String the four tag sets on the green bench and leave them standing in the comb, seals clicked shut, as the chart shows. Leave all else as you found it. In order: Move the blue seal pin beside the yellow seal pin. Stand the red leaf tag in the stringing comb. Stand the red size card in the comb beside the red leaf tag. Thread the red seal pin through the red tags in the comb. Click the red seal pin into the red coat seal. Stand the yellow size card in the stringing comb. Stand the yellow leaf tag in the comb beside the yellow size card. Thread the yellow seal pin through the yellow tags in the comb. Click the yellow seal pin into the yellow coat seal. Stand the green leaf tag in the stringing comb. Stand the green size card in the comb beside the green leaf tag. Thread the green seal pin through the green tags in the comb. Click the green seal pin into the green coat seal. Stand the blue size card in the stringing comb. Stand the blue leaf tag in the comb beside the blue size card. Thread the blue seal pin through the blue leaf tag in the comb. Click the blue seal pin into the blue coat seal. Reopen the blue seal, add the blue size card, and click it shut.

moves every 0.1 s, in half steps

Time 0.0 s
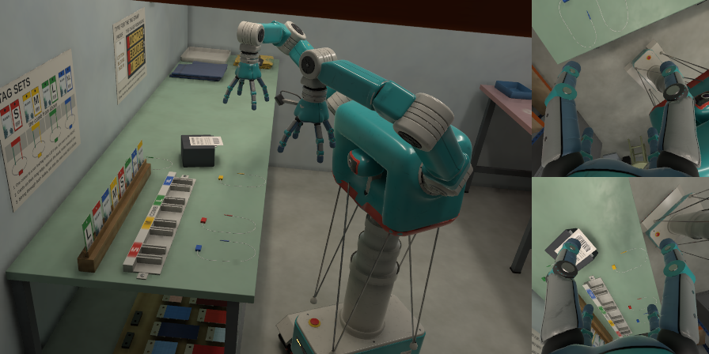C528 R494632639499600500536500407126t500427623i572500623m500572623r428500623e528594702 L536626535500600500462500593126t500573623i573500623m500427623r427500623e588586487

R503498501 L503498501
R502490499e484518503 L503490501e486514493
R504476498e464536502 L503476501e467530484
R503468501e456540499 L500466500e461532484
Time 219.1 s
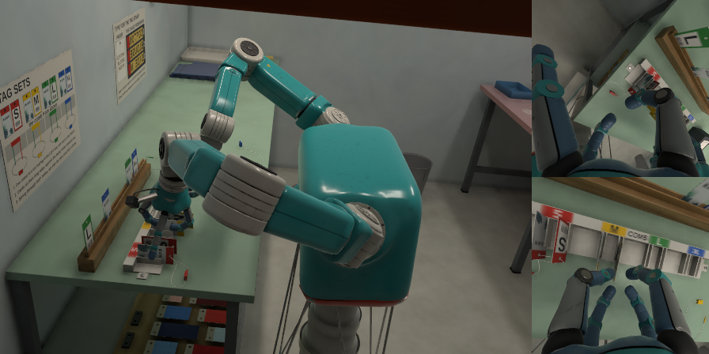C528 R460663538464593509560516579024t500481623i519500623m500518623r482500623e491589600 L457652471481596518402480504022t500518611i596500609m500482611r408500612e500586399

R505462522460570487500
R505464522460570487500
R503466523460570487500
R503466523461566486500
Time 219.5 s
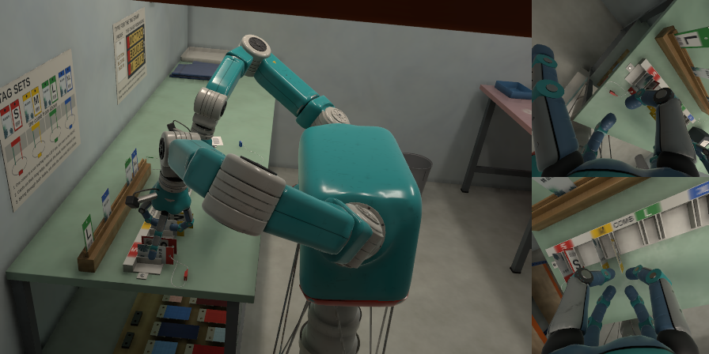C528 R461656542475597496590525537024t500481623i519500623m500518623r482500623e497590612 L457652471481596518402480504022t500518611i596500609m500482611r408500612e500586399

R503472518469554489500e528498540
R503478512477540492500e522494527
R504486505488520497500
hold
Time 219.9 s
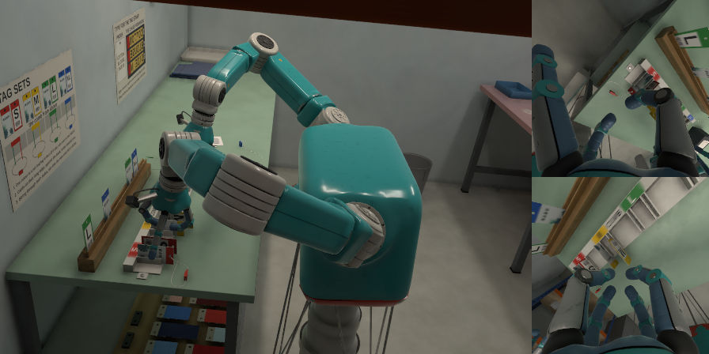C528 R461651545479596483598521496024t500481623i519500623m500518623r482500623e501589619 L457652471481596518402480504022t500518611i596500609m500482611r408500612e500586399

R501498502500500500500
R500498500
B500500499
B497500489
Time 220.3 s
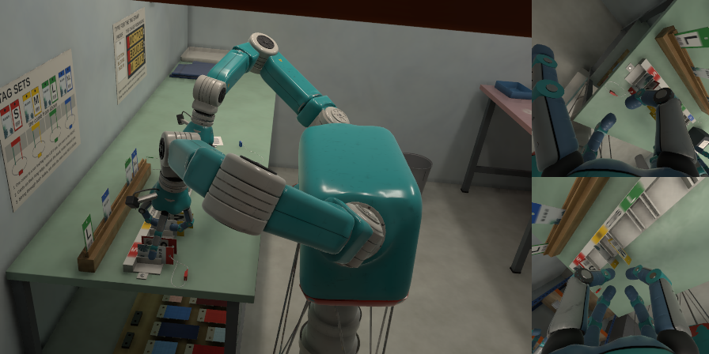C528 R461651545479596483598521496024t500481623i519500623m500518623r482500623e501590619 L457652471481596518402480504022t500518611i596500609m500482611r408500612e500586399

B493500472
R505496502 B489500456
R505496502 L503496503 B487499446
R503498501 B487497442
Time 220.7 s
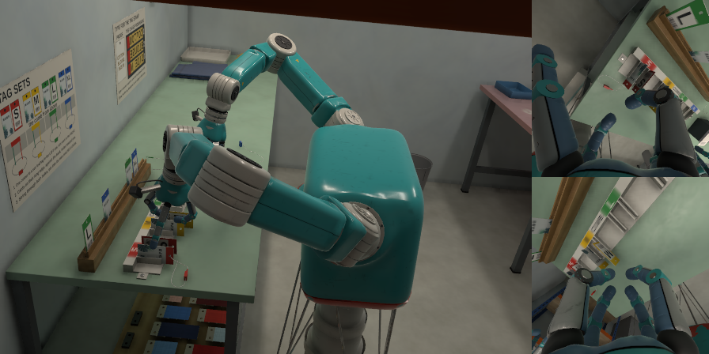C528 R470651554477596486597521486024t500481623i519500623m500518623r482500623e518590624 L458652481483596520403480514022t500518611i596500609m500482611r408500612e493586405

B488495446
B491493458
B496492474
hold
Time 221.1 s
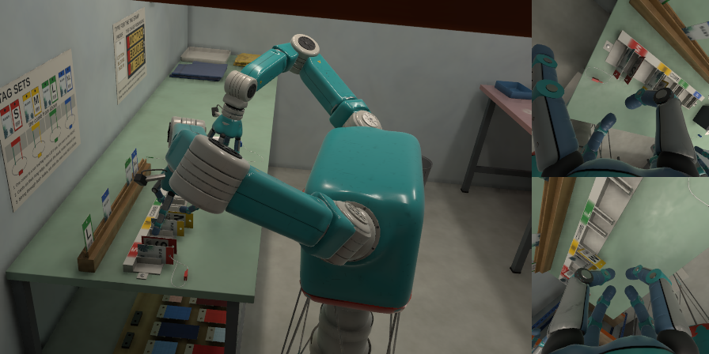C528 R478651562476596488595521476024t500481623i519500623m500518623r482500623e533590627 L459652491485596521405480524022t500518611i596500609m500482611r408500612e486586412

R497498499 L499498498
hold
hold
hold
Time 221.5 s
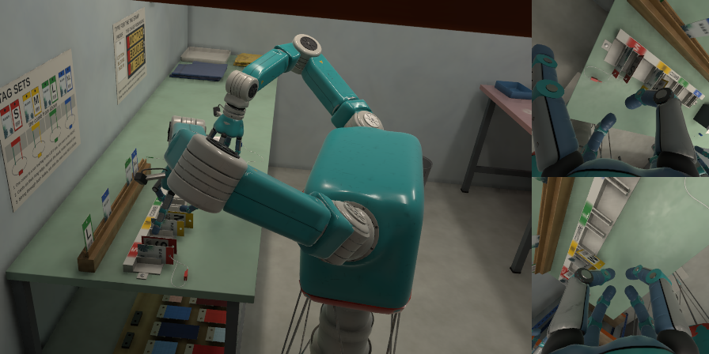C528 R479651563476596488595521475024t500481623i519500623m500518623r482500623e534589627 L459652492485596522405480525022t500518611i596500609m500482611r408500612e486586412

hold
hold
hold
hold
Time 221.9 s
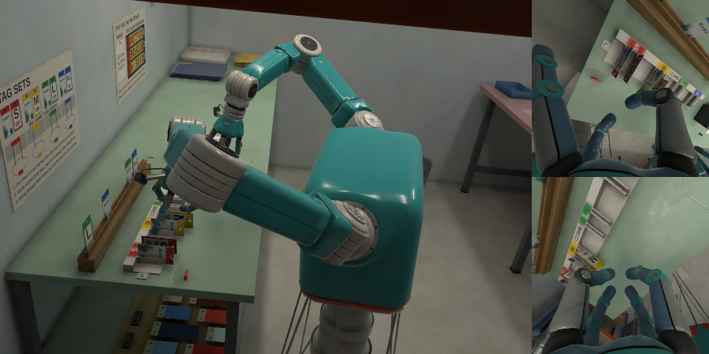C528 R479651563476596488595521475024t500481623i519500623m500518623r482500623e535590627 L459652492485596522405480525022t500518611i596500609m500482611r408500612e485586412

Rm500501500r499500501 B500500500
Rt500493503i510500503m500508503r489500503
Rt500476505i531500505m500525505r465500505
Rt500459503i563500494m500543503r445500498
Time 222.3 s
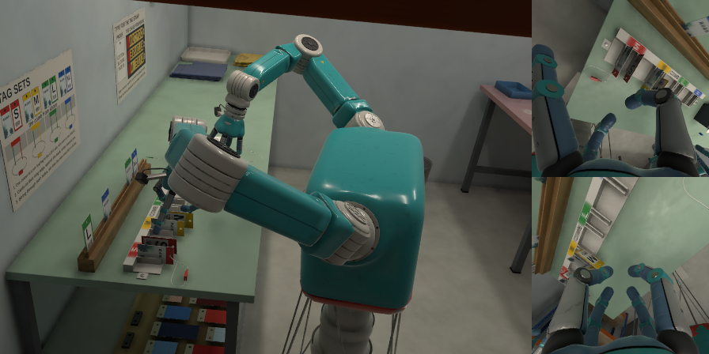C528 R480651563476596488595521475040t500473626i529500626m500526626r471500626e535590627 L460652492485596522405480525022t500518611i596500609m500482611r408500612e486586412

Rt500458499i564500486m500546498r439500487
Rt500468495i549500480
Rt500483495m500518495
Rt500492497i510500492r489500492
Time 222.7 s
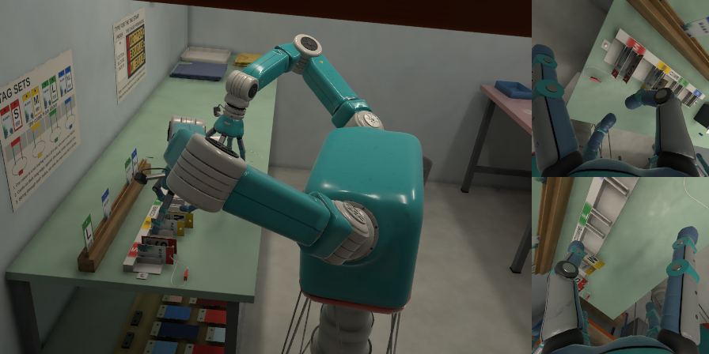C528 R479651564476596488595521475126t500429624i591500613m500570625r413500616e535590627 L459652492485596522405480525022t500518611i596500609m500482611r408500612e485586412

Rt500497499i507500494r491500493
Rt500499500i505500495
R503498501500502500500t500509501i502500498m500493500 L501496502t500499499m500501499
R504502509499506498500t500513500m500488500 L499496507t500494497i498500502m500509495r497500498
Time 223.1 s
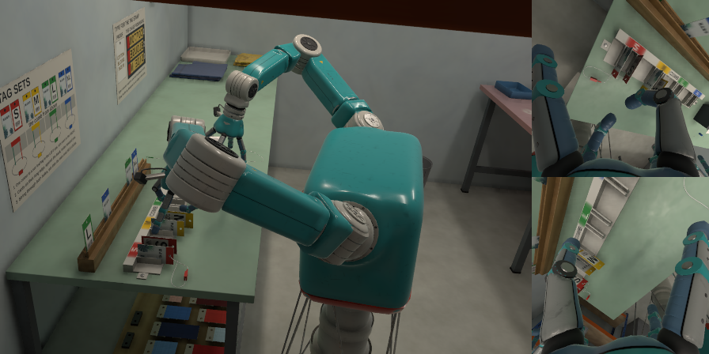C528 R479651564476596488594521474126t500428623i596500608m500571623r405500609e535590627 L459652492485596522405480525022t500517611i596500609m500483611r408500612e485586413

R505506517499510498500t500512500m500489500 L498498510501498502500t500497500i501500500m500503500r496500497
R506510526499514498500t500509499m500490499 L499498507t500494497i498500502m500509495r498500498
R508512529500518496500t500506500m500489500 L501496502500500500500t500501502i501500499m500499503r498500498
R511512530500520496500t500505500m500489500 Lt500498499i499500500m500504499r499500499
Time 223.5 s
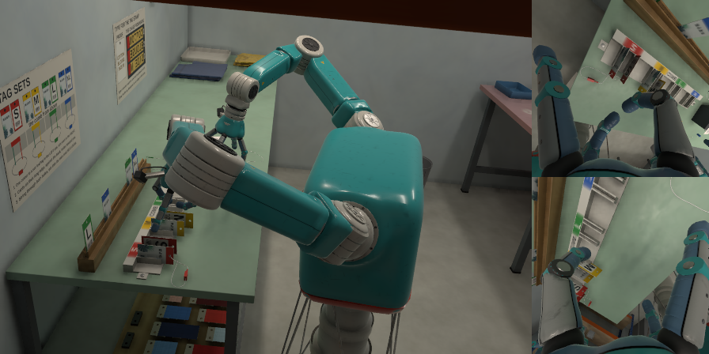C528 R480653568476597490592519466103t500442623i596500608m500558623r404500609e537591630 L458652494484596522405479525010t500512609i595500610m500489608r406500611e485585414

R510512528498518496500t500505500m500488500 L502498499t500501502i502500498m500497503r497500497
R508512529498518496500t500506500m500489499 Li503500497
R509512531500518496500t500507500m500488496 Li503500497
R509512531500518496500t500508500m500488492 Li503500497
